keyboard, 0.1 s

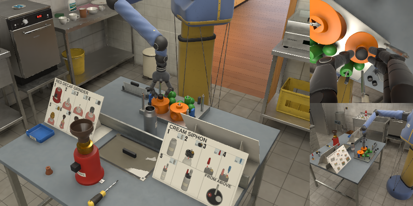R 29 1043 1731, -1 100 0, -100 -1 9, 39, tips 0 -32 177, 15 29 178, -15 30 178. Base. Camera 1192, 0 54 84, 100 1 0

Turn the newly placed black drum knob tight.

> d1
